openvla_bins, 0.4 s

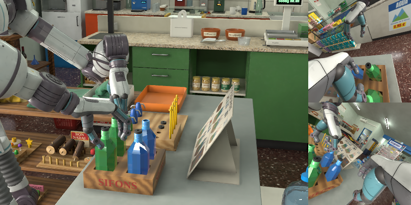R -131 108 1215, 29 86 42, 87 -42 25, 49, tips 22 23 153, 30 93 154, 6 93 154. L -138 44 1464, -9 89 45, -36 -45 82, 21, tips 24 -29 134, 25 -87 136, 9 -54 93. Camera 743, 1 -95 -32

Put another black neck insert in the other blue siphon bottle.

128 128 128 128 128 128 106 128 128 128 128 128 128 128 128 128 160 120 197 125 129 126 45 128 128 128 128 128 128 128 128 128
